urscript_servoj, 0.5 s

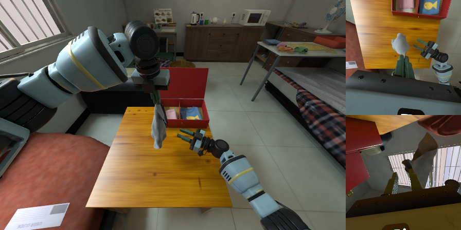R joints 52 15 -27 74 117 -44 -97, 592 -42 720, 44 90 2, -90 44 0, 30. L joints 122 19 -72 85 83 -101 -125, 574 62 957, 13 -7 -99, -18 -98 5, 2. Torso joints 331. Base. Head 0 45. Camera 220 0 1233, 71 0 -71, 0 -100 0
servoj([0.9038, 0.2588, -0.4661, 1.2920, 2.0404, -0.7614, -1.6851]) # right
rq_move(186) # right
servoj([2.1292, 0.3279, -1.2603, 1.4859, 1.4525, -1.7614, -2.1897]) # left
rq_move(251) # left
set_torso([0.331])
set_base([0.000, 0.000, 0.0000])
set_head([0.0012, 0.7869])

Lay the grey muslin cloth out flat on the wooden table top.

servoj([0.9354, 0.2019, -0.4746, 1.2400, 2.0184, -0.7334, -1.6966]) # right
servoj([2.1291, 0.3281, -1.2602, 1.4860, 1.4526, -1.7612, -2.1909]) # left
rq_move(254) # left
set_base([0.000, 0.000, 0.0001])
set_head([0.0034, 0.7869])
